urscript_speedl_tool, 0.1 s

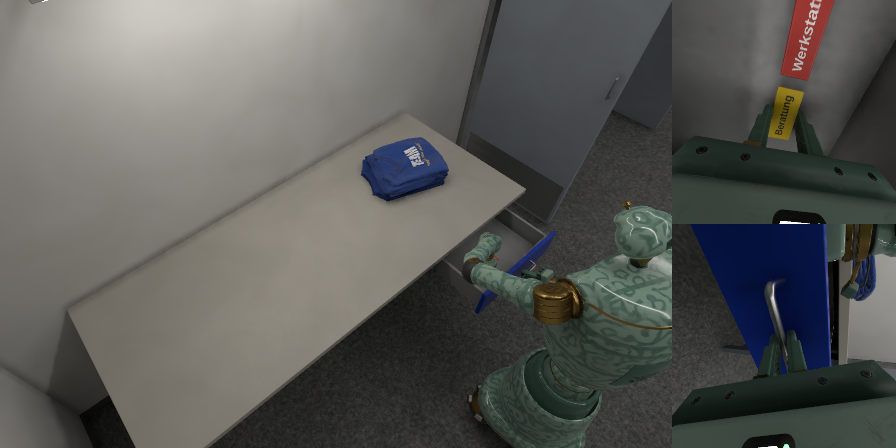R 768 1627 1036, -58 41 70, -27 -91 32, 10. L 594 1681 1087, 0 100 -1, 63 -1 -78, 31. Base. Camera 2342, -2 77 63, 100 3 0

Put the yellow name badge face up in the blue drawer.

speedl(in_tool([0.000, 0.000, 0.000, 0.00, 0.00, 0.00]), a=5) # right
rq_move(255) # right
speedl(in_tool([0.000, 0.000, 0.000, 0.00, 0.00, 0.00]), a=5) # left
rq_move(191) # left
set_base([0.000, 0.000, 0.00])
